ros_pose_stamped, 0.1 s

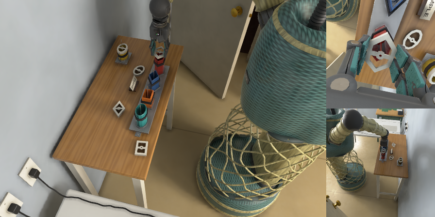R 558 -234 989, 0 0 -100, 98 -22 0, 49. Base. Camera 539 725 1811, 0 -60 -80, -100 -1 1
pose: {position: {x: 0.5576, y: -0.2339, z: 0.9885}, orientation: {x: 0.781, y: 0.625, z: -0.001, w: 0.002}}
gripper: {position: 0.0490}
base: {forward: 0.0000, left: 0.0000, turn_left: 0.000}

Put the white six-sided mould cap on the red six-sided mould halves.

pose: {position: {x: 0.5571, y: -0.2340, z: 0.9749}, orientation: {x: 0.780, y: 0.625, z: -0.001, w: 0.003}}
gripper: {position: 0.0433}
base: {forward: 0.0001, left: 0.0000, turn_left: 0.000}
